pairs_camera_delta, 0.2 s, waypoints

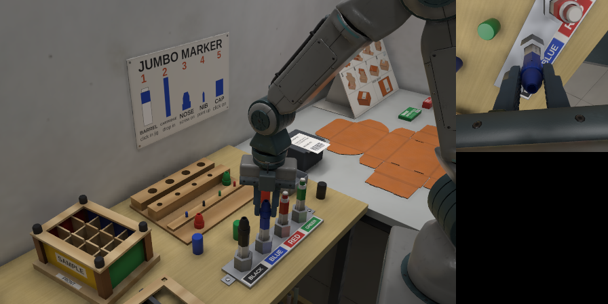R 81 123 889, -1 87 49, 99 7 -12, 24. Camera 652, 0 -87 -49

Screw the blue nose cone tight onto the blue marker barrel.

position x=+0 y=+2 z=+0 rotation rx=-0.5 ry=+25.2 rz=+14.3 grip=-2
